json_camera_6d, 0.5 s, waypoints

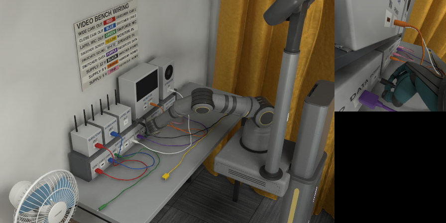R -94 116 2012, -45 56 70, 56 -43 71, 2, tips 15 28 90, 15 47 92, 6 38 52. Base. Camera 1174, 0 -85 -52
{"arm": {"position": [-0.094, 0.116, 2.012], "rotation": [-0.698, -0.707, 0.118, 0.558, -0.432, 0.709], "gripper": 0.002, "thumb": [0.015, 0.028, 0.090], "index": [0.015, 0.047, 0.092], "middle": [0.006, 0.038, 0.052]}, "base": [0.000, 0.000, 0.000]}

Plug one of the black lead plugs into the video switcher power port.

{"arm": {"position": [-0.103, 0.113, 2.016], "rotation": [-0.700, -0.702, 0.132, 0.562, -0.428, 0.707], "gripper": 0.000, "thumb": [0.016, 0.035, 0.087], "index": [0.017, 0.041, 0.089], "middle": [0.006, 0.038, 0.052]}, "base": [0.000, 0.000, 0.000]}
